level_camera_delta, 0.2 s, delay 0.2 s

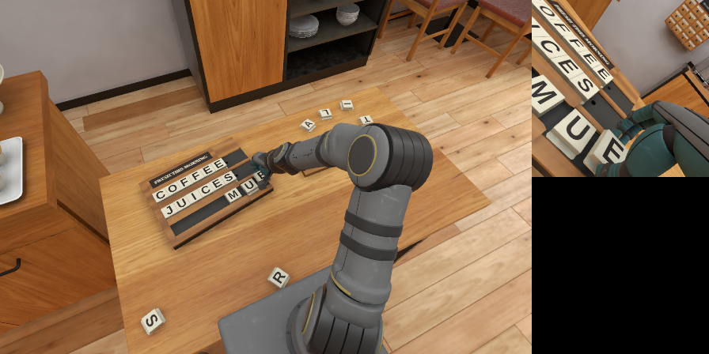R -10 740 494, 0 100 0, -57 0 82, 31, tips 13 16 105, 20 59 106, 6 59 106. Base. Camera 794, 0 84 55, 100 0 0

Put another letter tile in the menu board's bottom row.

R499513501501499501485t501517497i499491498m500492498 B500500500
